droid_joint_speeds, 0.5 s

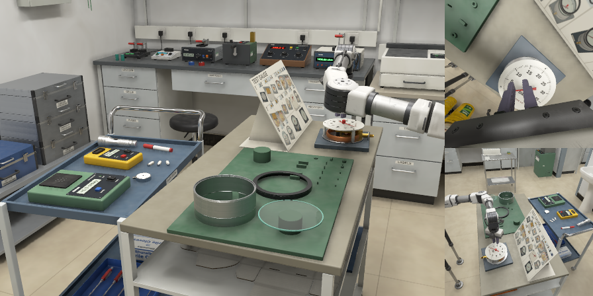R joints 6 96 81 83 -94 -100 34, 630 -426 125, 1 0 -100, 83 -56 0, 16. Torso joints 610. Base. Camera 422 1338 632, 34 -88 -35, -94 -35 -2

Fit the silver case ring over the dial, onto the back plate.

[-0.59, 0.02, -0.02, 0.42, -0.09, 0.01, -0.45, 0.85, 0.004, 0.000, 0.000, 0.000]
